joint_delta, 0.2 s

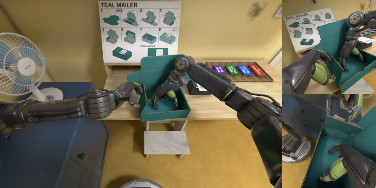R joints 64 29 -65 76 88 -88 -37, 476 -122 893, -27 -25 -93, 9 96 -28, 80, tips 15 0 124, 23 94 126, 7 94 125, -10 40 66, -21 39 59. L joints 66 40 -82 129 20 -67 97, 449 12 981, 20 -46 -87, -97 6 -25, 45, tips 15 -16 124, 24 -77 125, 6 -77 125, -10 -40 66, -21 -39 60. Torso joints 443. Base. Head 0 49. Camera 99 2 1409, 66 0 -75, 0 -100 0

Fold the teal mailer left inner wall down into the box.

R492503494502488508499502t500501501i500501500m497504501r499500501l500500500 L500499500498501501500501t501499500i501500500r500500500l500500500 B500500500
